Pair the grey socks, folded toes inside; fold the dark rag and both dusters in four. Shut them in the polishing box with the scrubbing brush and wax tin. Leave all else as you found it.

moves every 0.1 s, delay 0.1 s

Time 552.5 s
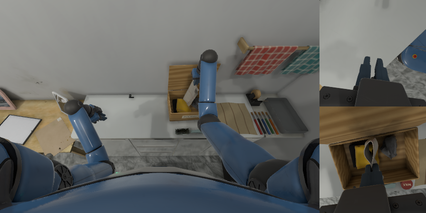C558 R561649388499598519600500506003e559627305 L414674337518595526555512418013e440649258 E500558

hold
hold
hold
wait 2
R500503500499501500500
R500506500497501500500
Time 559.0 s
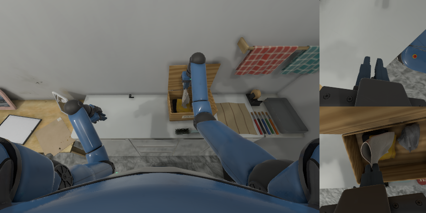C558 R545657385491599506599509506003e554625306 L414674337518595526555512418013e440649258 E500558

R493506499499500501500
R491508499499500502500
R490509499499500503500
R490510499498500502500
R490509499498500502500
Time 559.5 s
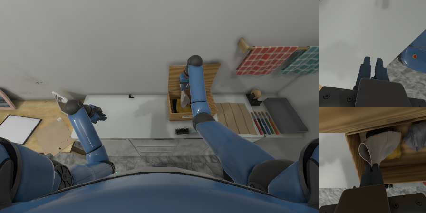C558 R541661385488599504599512506003e553626306 L414674337518595526555512418013e440649258 E500558

R490508499499500502500
R491508499499500502500
R491508499499500502500
R490509499499500502500
R490509499499500502500
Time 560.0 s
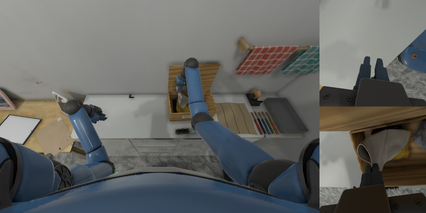C558 R536666385484599501599515506003e551626306 L414674337518595526555512418013e440649258 E500558

R490508499499500502500
R490508499
R489508499499500502500
R489507498
R489506499
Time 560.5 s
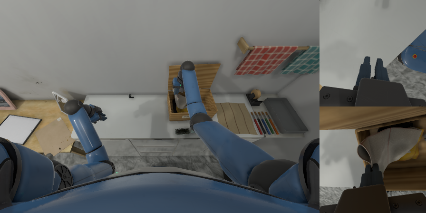C558 R530671384481598499598519506003e550626306 L414674337518595526555512418013e440649258 E500558

R489507498500500501500
R489506498500500502500
R488505499
R488504499
R488503499
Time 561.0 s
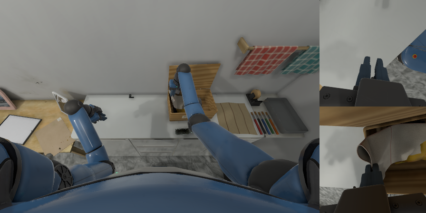C558 R523675383480598499598520506003e547626305 L414674337518595526555512418013e440649258 E500558

R490502500
R493500500
hold
hold
R500500500
hold
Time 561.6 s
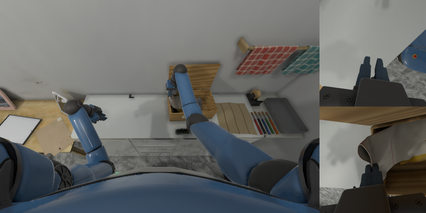C558 R520675383480598499598520506003e545626305 L414674337518595526555512418013e440649258 E500558

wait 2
R502496499
R505492499
R509488499501500499500
R512485499502500499500
R514484499502500499500
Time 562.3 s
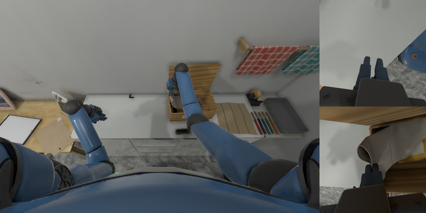C558 R522672383480598500598520506003e546626305 L414674337518595526555512418013e440649258 E500558

R514484499502500499500
R513484499503500498500
R514484499503500498500
R515484499503501498500
R515485500504501498500
